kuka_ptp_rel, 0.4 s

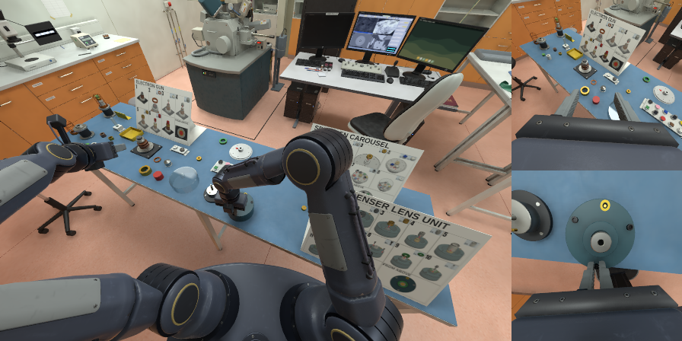R joints -45 58 3 93 -23 46 -109, 364 132 69, 0 0 -100, -11 -99 0, 9. L joints -8 -13 -44 111 -2 15 151, 413 525 331, 77 28 -58, 35 -94 0, 66. Torso joints 570. Base. Camera 48 10 729, 63 7 -77, 11 -99 0

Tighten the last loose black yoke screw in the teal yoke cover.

R: PTP_REL {A1 -3.73, A2 0.08, A3 -5.23, A4 -0.24, A5 6.48, A6 -0.88, A7 19.78}
R: GRIP(0.2)
L: PTP_REL {A1 -0.09, A2 -0.01, A3 -0.12, A4 -0.03, A5 0.05, A6 0.03, A7 -0.07}
